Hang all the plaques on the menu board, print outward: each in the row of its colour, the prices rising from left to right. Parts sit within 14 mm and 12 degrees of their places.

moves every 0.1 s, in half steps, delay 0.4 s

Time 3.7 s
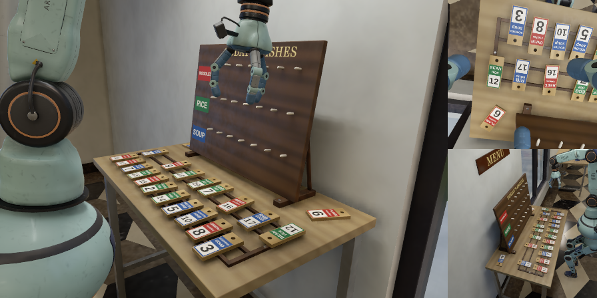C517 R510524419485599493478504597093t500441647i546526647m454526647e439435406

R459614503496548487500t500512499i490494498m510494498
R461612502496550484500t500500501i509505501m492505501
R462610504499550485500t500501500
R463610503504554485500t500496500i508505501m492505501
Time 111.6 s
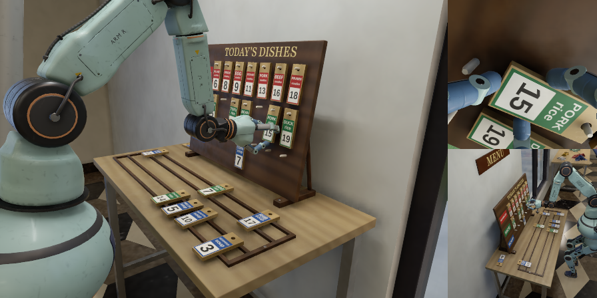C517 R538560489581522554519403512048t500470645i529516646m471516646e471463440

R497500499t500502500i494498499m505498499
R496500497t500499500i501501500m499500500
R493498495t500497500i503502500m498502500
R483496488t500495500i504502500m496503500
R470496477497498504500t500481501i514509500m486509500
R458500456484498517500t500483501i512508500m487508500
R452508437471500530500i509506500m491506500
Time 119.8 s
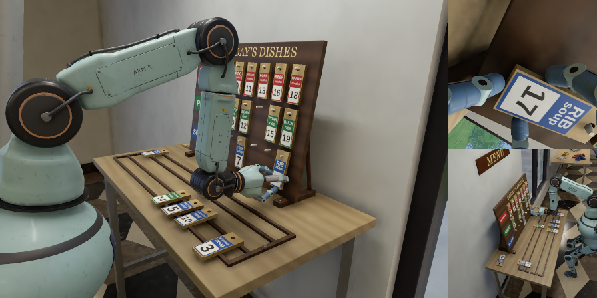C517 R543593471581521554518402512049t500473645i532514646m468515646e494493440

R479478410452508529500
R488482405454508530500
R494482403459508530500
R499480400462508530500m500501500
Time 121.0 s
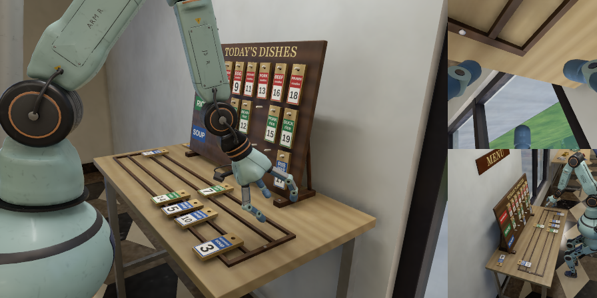C517 R532585417550587505566458562084t500450647i544524646m457525646e471450413

R511500396504508543500
R507504420504506534500
R503506449505504522500
R500504478502502513500
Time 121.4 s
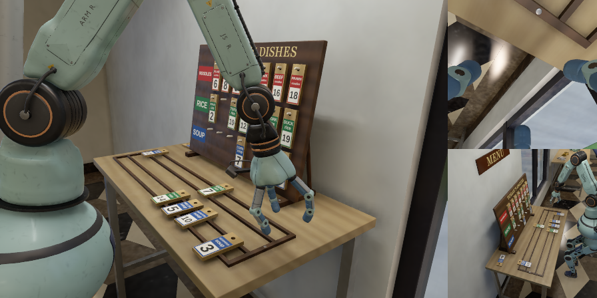C517 R534583396522597497579484559084t500450647i544524646m457525646e471449405

hold
hold
hold
hold
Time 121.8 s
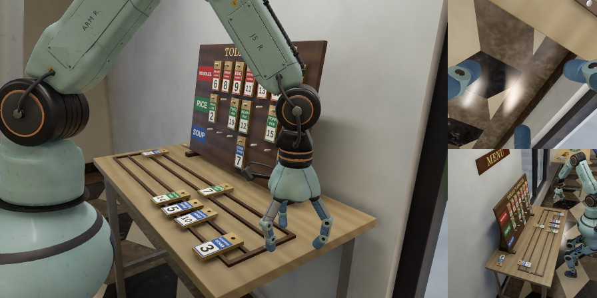C517 R534584381500600501583500556084t500450647i544524646m457525646e479455396

R502500499 B500501500
B500504500
B500507500
B500510500
B501513500
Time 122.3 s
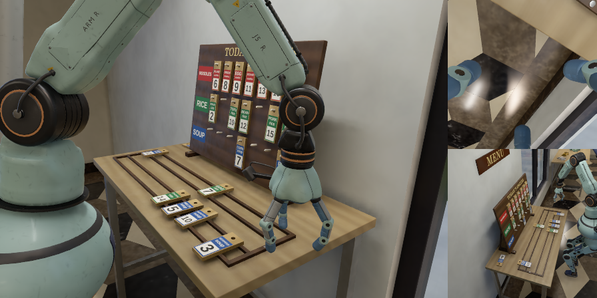C517 R534584381499600500583501556084t500450647i544524646m457525646e480455395

B501516500
B501518500
B502521500
B502524500
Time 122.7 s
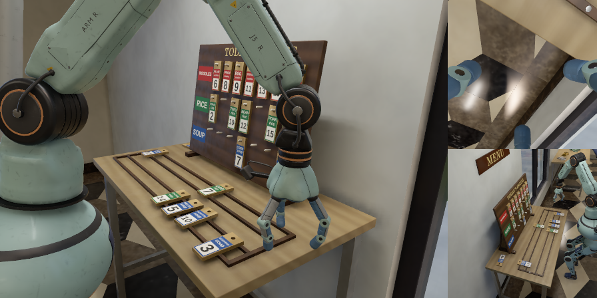C517 R533584383499600500583501556084t500450647i544524646m457525646e478455397

B502526500
B502528500
B502530500
B502532501
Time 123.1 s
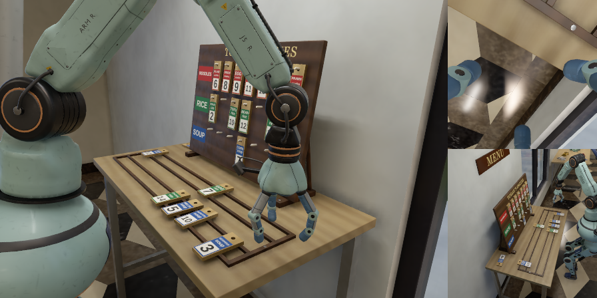C517 R529584390499600500583501556084t500450647i544524646m457525646e475455404

B502534501
B502536500
B502537500
B503538500
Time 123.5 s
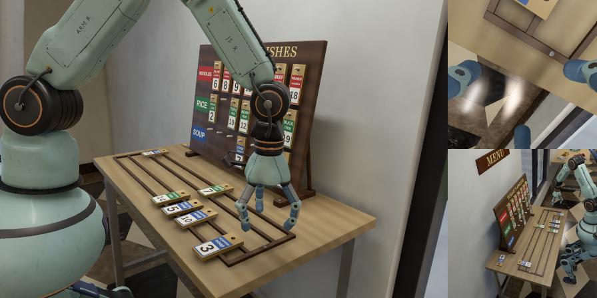C517 R523584400499600500583501556084t500450647i544524646m457525646e469455414

B503539500
B503539500
B502540500
R500500500 B502540500
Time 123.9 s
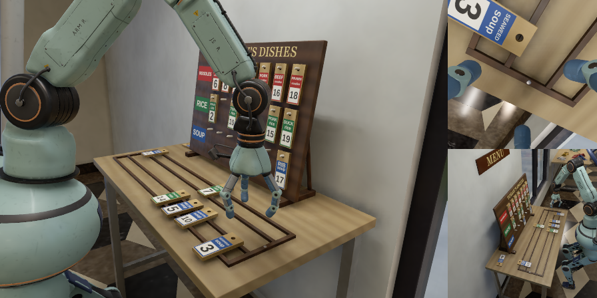C517 R515584413499600500583501556084t500450647i544524646m457525646e461455428

B503540500
B503539501
B503539501
B502538500
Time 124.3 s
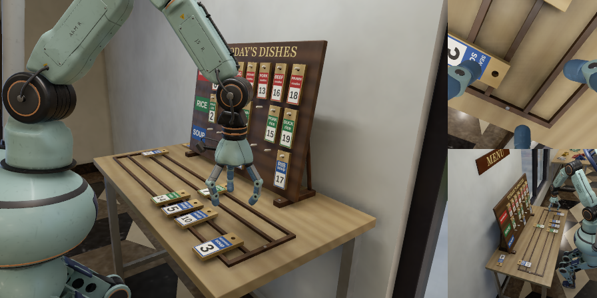C517 R506584428499600500583501556084t500450647i544524646m457525646e452455442

B502537500
B503536500
B503536500
B502534500
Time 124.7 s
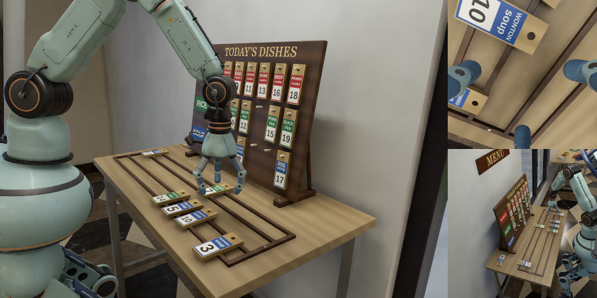C517 R499584442499600500583501556084t500450647i544524646m457525646e444455457

B502531500
B502530500
B502528500
B502526500
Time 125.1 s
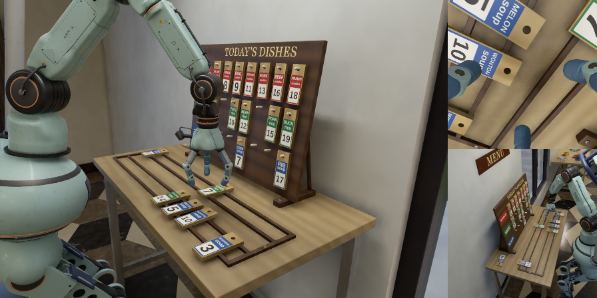C517 R491584455499600500583501556084t500450647i544524646m457525646e435455471

B501523500
B501520500
B501517500
B501515500
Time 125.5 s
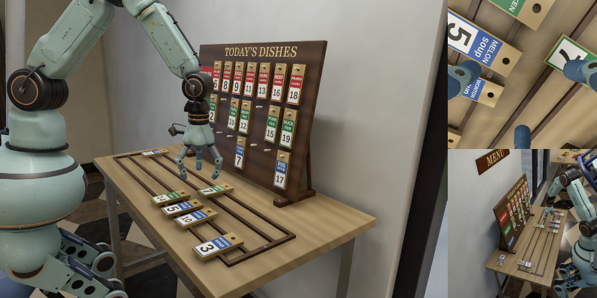C517 R483584468499600500583501556084t500450647i544524646m457525646e429455482

B501512500
B501509500
B501506500
hold
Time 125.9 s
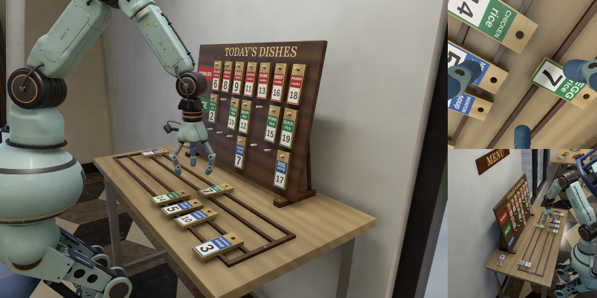C517 R479584475499600500583501556084t500450647i544524646m457525646e424455490

hold
hold
R504498478
R510496453501500502500
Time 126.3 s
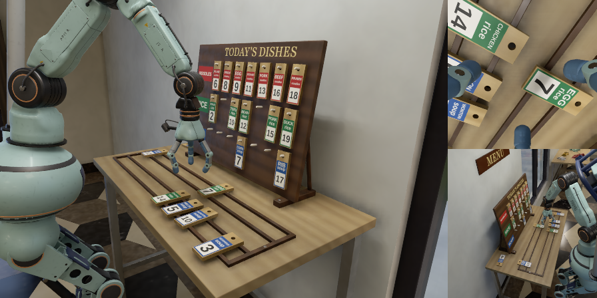C517 R476584479499600500583501556084t500450647i544524646m457525646e422455494

R518496415502500504500
R525498385501500506500
R526502373502500504500
R526506373
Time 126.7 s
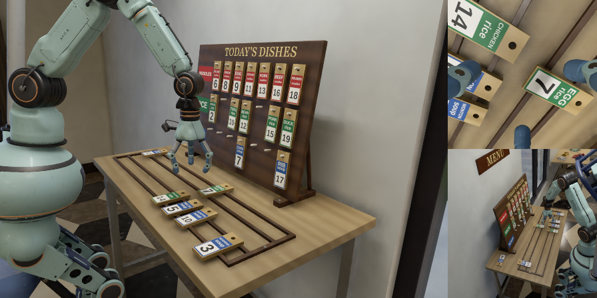C517 R477584478499600500583501556084t500450647i544524646m457525646e422456493

R526508373
R527512375
R526516373498502496500
R526522373497502495500
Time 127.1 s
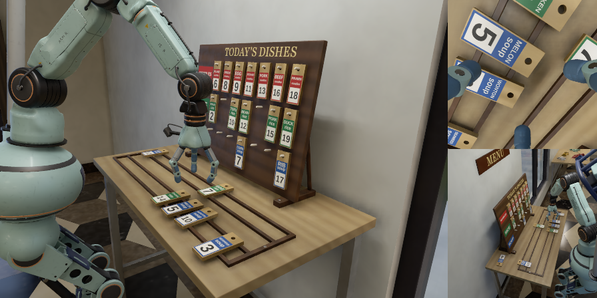C517 R481583456496600502582502557084t500450647i544524646m457525646e427461481

R524532378496502496500
R523542390496502496500
R516544425
R510538462
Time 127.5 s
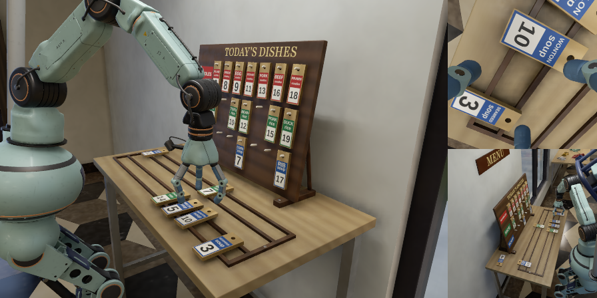C517 R486585432496600502583502556084t500450647i544524646m457525646e431471466

R504522487
hold
hold
hold
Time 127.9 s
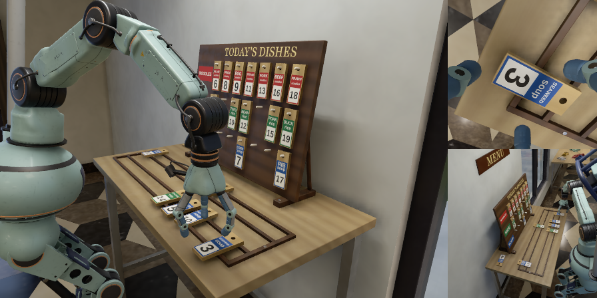C517 R491594406499600501583500555084t500450647i544524646m457525646e434486452

hold
R500520500t500506500i495497500m505497500
R500540500500498500500t500512500i489494500m510494500
R503542501t500512500m510494500
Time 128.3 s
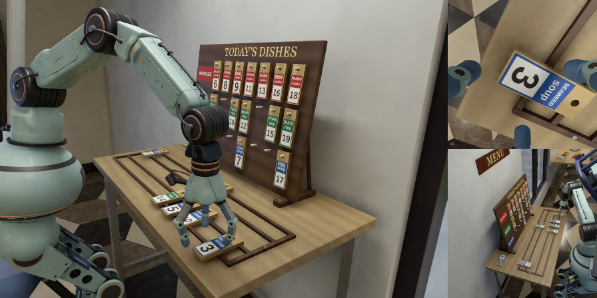C517 R492596404499600501583500555084t500450647i544524646m457525646e435489451

R503532501t500512500i489495500m510494500
R500520500i493497500m507496500
R498512501t500505499i494497499m506497499
Rt500509497i488493496m512493496
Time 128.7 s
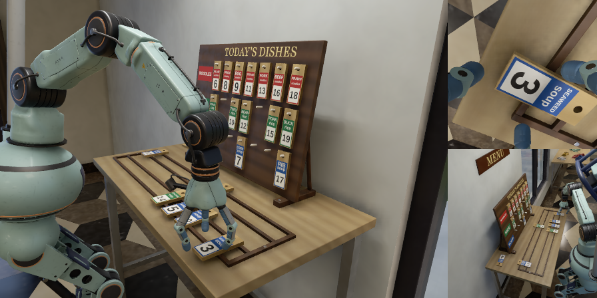C517 R492600404499600500583500556075t500455647i540522646m460523646e436491450

Rt500514495i481489493m518490493
Ri481489493m519490493
hold
Ri482491494
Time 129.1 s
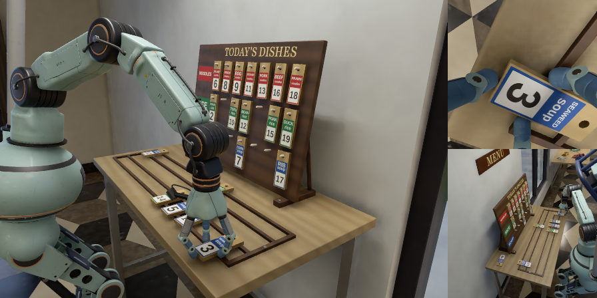C517 R492605404500600500583500556054t500467647i531518646m469517646e437494449

hold
R500498500
R500486500
R500470504496502497500
R495460530492504493500
R489456555487506491500i481492493m519492494
R486464574486506489500
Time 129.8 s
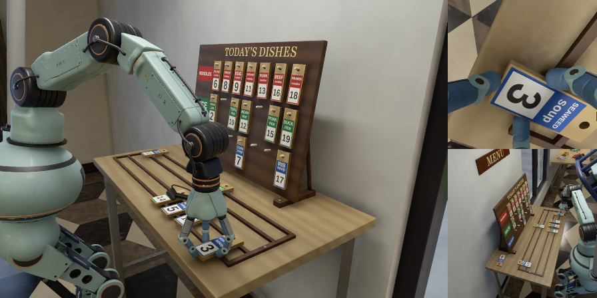C517 R492605404500600500583500556048t500470645i529516646m471515645e437494449

R484472584487504487500t500506498i480495493m520495494
R482480589488502486500t500503499i479496493m520496493
R481484595488500486500t500505499i479496493m522495492
R481486604488498481500t500504500i481497495m519497494
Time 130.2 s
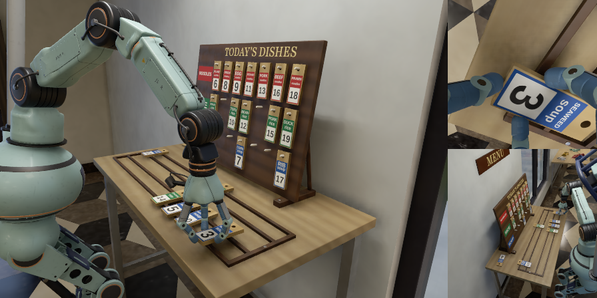C517 R491598410504600495584500554045t500474644i529514646m471514645e435483456

R481488606491496478500t500503500i482498495m518498494
R480492606495494476500t500500501i484498496m517499495
R479492609496494475500t500497501i487500497m514500496
R478492616501494470500t500494502i490501498m511501497
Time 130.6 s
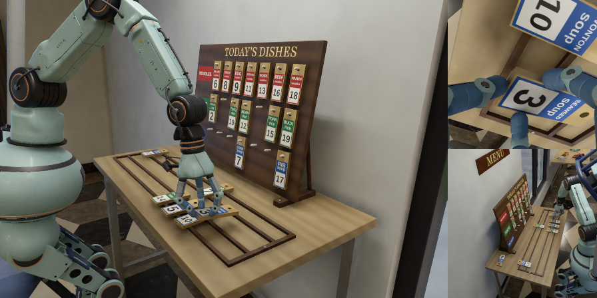C517 R488593429514598484585496552040t500477643i527513645m472513646e430468471

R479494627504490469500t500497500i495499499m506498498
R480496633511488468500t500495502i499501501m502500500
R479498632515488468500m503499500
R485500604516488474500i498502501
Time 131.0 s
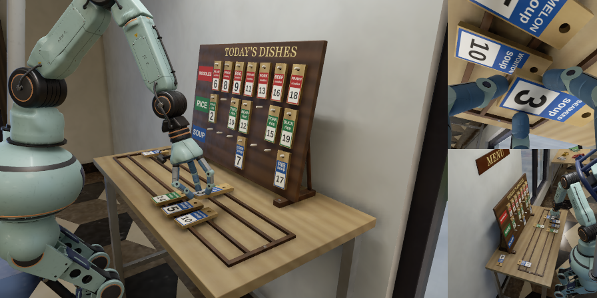C517 R484591451532592480581484556041t500477645i527514645m472514646e425458485

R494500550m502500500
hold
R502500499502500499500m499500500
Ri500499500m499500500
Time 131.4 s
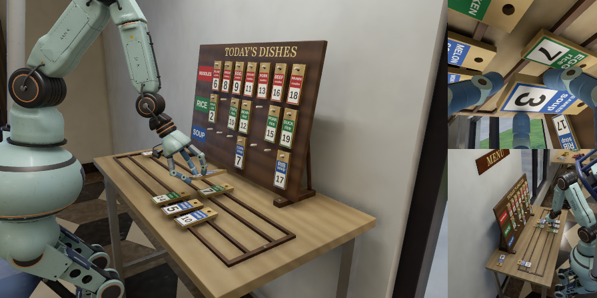C517 R479590479555583488571462560045t500471646i527515646m473515647e422455497

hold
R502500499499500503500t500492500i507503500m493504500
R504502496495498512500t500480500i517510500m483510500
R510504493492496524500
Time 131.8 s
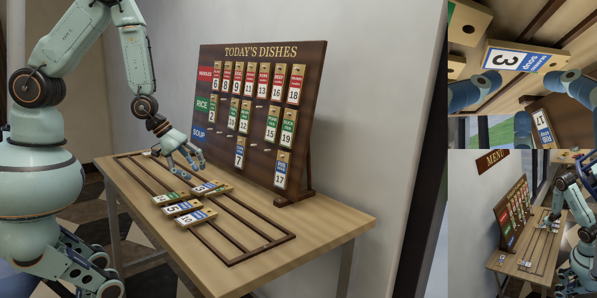C517 R479589485560580492567456560044t500470647i526516647m474515646e422455499

R514508488491492540500
R518510482494492550500
R517508485498492546500
R514508488504492543500
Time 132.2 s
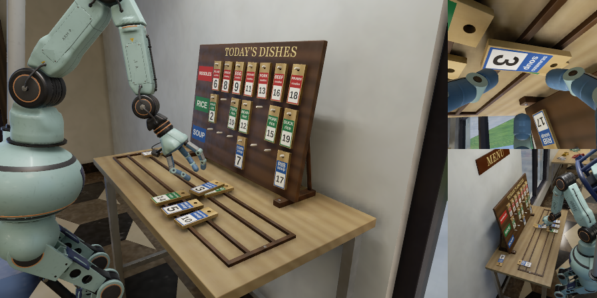C517 R479590485557582492568459561057t500463647i531518647m468518647e421455499

R512512492510492542500i501500500
R511514490511492539500
R508510494510494529500
R503506496506496517500
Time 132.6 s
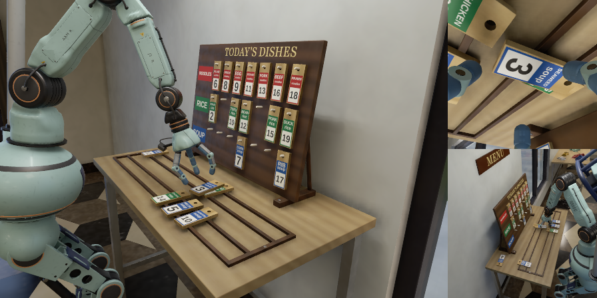C517 R482592482529595490573484566083t500450647i542525647m457525647e423456498

R499502498504498507500
hold
R500500500
hold
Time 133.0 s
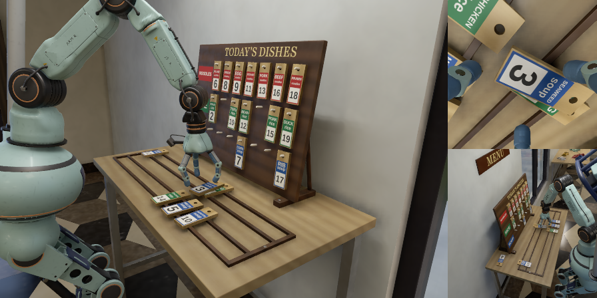C517 R483594481503600499572499570083t500450647i543525647m457525647e430463494

R500504500t500506500i495497500m505497500
R500520500t500512500i490494500m510494500
R500536500t500512500i490494500m510494500
R500538500t500512500i489494500m510494500
R500532500t500502500i496498500m504498500
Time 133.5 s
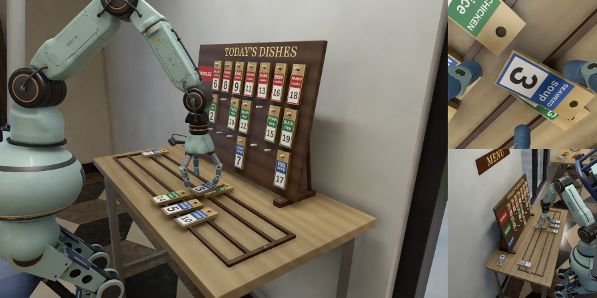C517 R483594481500600500571500570083t500450647i543525647m457525647e431464493

R498522501t500506498i493496498m507496498
R500510500t500505500i496498500m504498500
R497506499t500502500i498499500m501500500
Rt500505499i491496498m508496499
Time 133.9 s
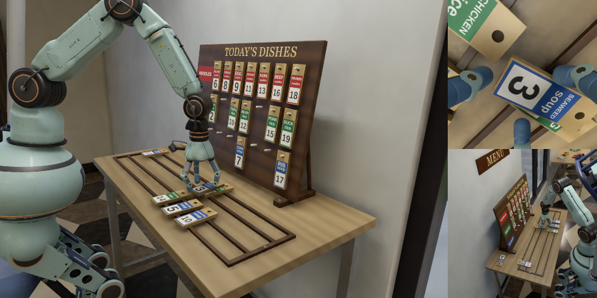C517 R483600481500600500571500570063t500461647i535520647m465520647e434468493

Rt500510496i483491494m515491495
Rt500514495i480489492m520489493
R498504501
hold
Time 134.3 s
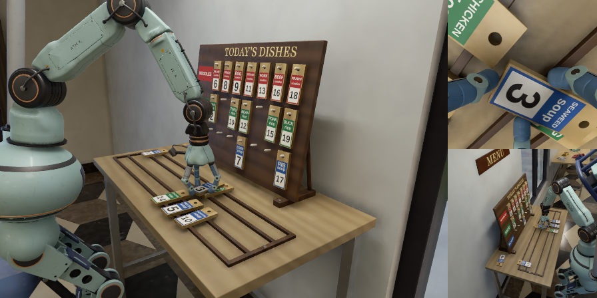C517 R483603480500600500571500570053t500468647i531517647m469517646e435469493

R498500501t500509497i481493493
R498488501500502500500t500507497i480495493m519493494
R497472504497504495500t500506498i479496493m520493494
R491454522492504479500t500505498m520495493
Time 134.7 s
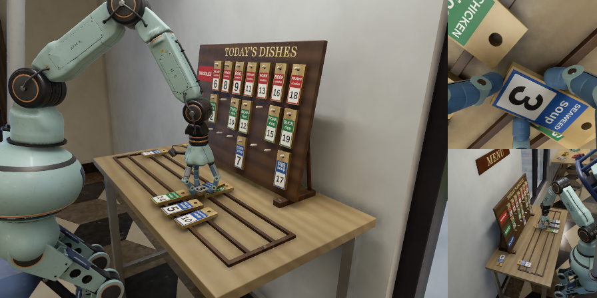C517 R483603480501600500571500571047t500472645i529514646m470516645e435469493

R485448546488502463500m521495493
R481456565494500456500i480496493
R479470573499500458500m521496493
R478482572504498462500i479497493
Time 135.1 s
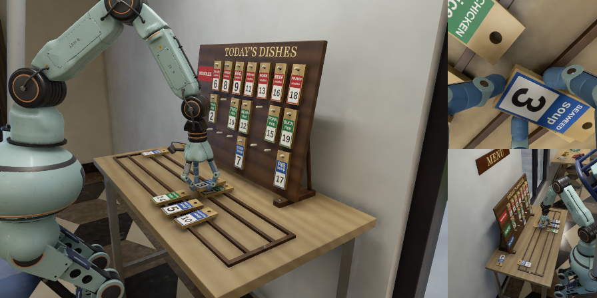C517 R483600481502600499572499569044t500475644i529513646m470514645e433467493

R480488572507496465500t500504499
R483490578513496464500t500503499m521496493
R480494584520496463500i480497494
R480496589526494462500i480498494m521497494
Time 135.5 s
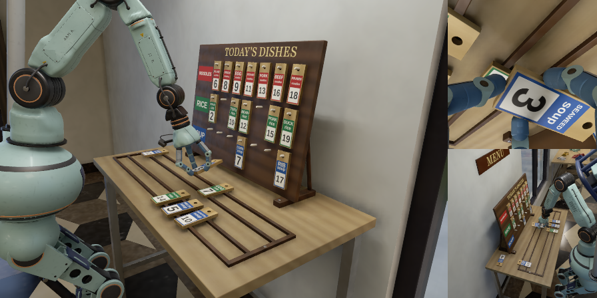C517 R480591495534594494569479569044t500475644i529513646m470514646e421455502

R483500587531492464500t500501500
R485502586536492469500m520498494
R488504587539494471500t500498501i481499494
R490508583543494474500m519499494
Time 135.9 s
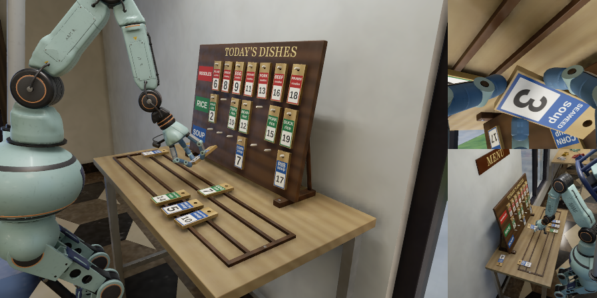C517 R477589509555584502560458568044t500475644i529514646m470514646e418453509

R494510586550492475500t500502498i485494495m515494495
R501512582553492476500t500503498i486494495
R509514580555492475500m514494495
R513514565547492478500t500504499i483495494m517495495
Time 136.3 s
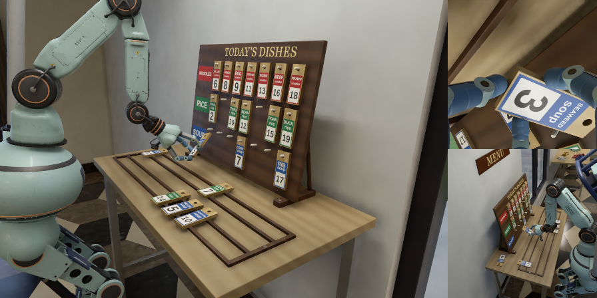C517 R474589531574562526542427554044t500475644i529514646m470515646e424461517

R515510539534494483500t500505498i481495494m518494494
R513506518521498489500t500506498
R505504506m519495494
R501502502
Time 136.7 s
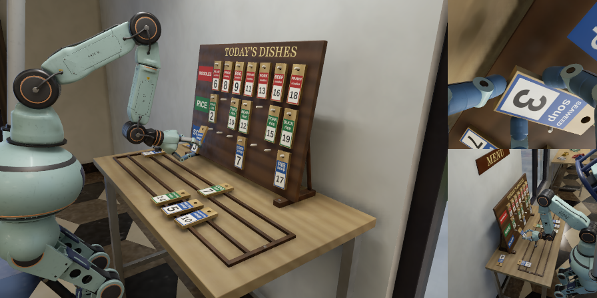C517 R474590550581534548525406524043t500475644i529512645m470513645e436481527

hold
Rt500505498m518495494
Ri482496494
R503502501501500497500t500504499
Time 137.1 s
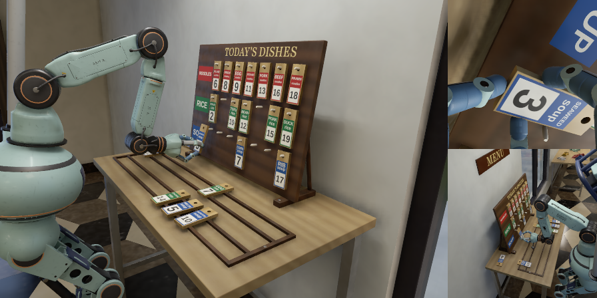C517 R476591554582522553519403512043t500476644i529512645m470513645e440492530

R507508505507498492500
R513514509512498487500
R513512507509498491500m518496494
R511504508m517496495
R516502510i483497495m517497495
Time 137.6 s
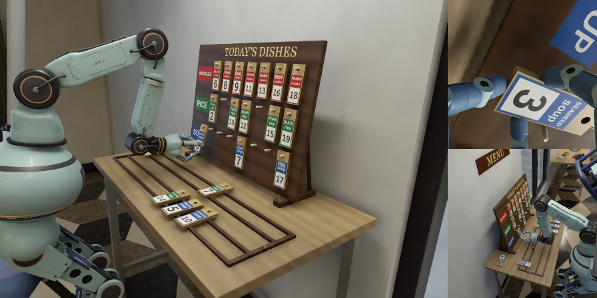C517 R477591554582521554517402511043t500475644i529512645m470513645e440493530

R521504514t500503499
R521504514m516497495
R517502512i484498495
R510500506m516497496
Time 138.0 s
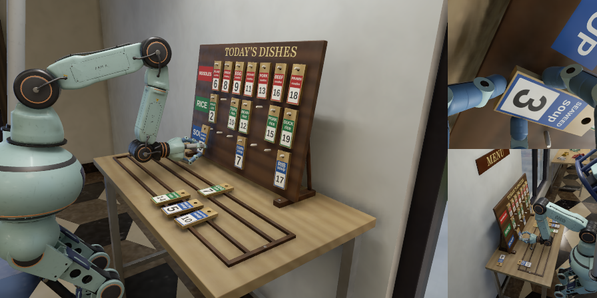C517 R479593555582514556512401506043t500475644i529512645m470513645e443499530

R504500503
Rm516498496
hold
Rt500502500i489497497m512497497
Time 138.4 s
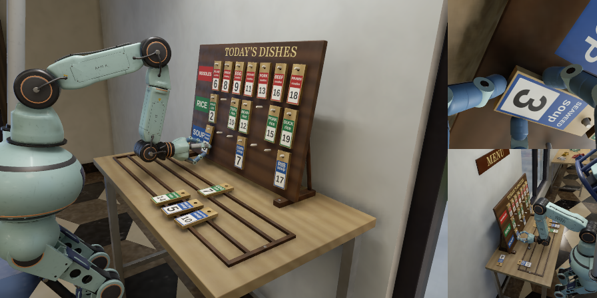C517 R484594558582514556512401506043t500475644i529512646m470513645e442499531

Rt500501500i496499499m504499499
R499500498t500499500i501501500m499500500
R496500497t500497500i502502500m497502500
R493500495t500495500i504503500m496503500
R483498488t500480501i514511500m486511500
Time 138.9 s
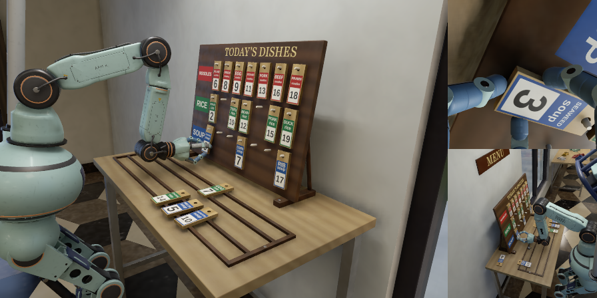C517 R484594559582514556512401506043t500476644i529513646m470514646e442499531

R473490487500500504500t500479502
R470468506503500519500t500483502i510508501m492508501
R471444530509498536500t500492501i504504500
R469436545511498544500t500497500m500501500
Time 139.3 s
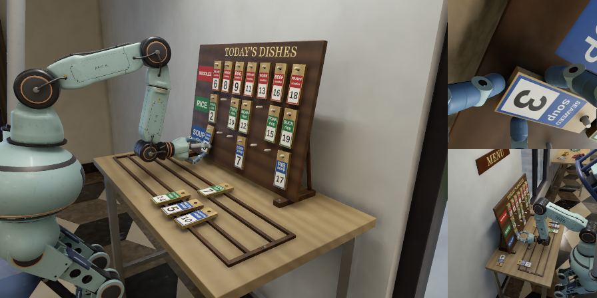C517 R483594558582514556512401506049t500473644i531514646m467515646e442499531

R467438550510500546500t500498500i500501500
R464440554512502550500
R460446554510504551500
R460454558508508552500
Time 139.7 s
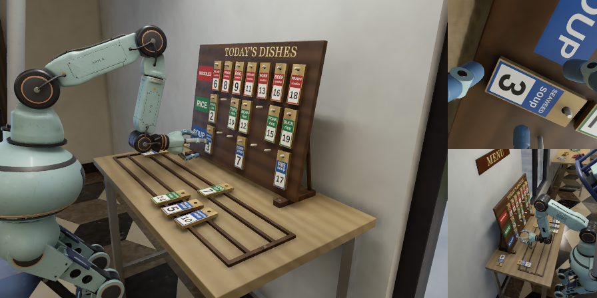C517 R477587560579523556526403503083t500452647i544524647m456525647e437487531

R460462563507510550500
R464472567505512549500
R471482571502512548500
R476488577499516547500
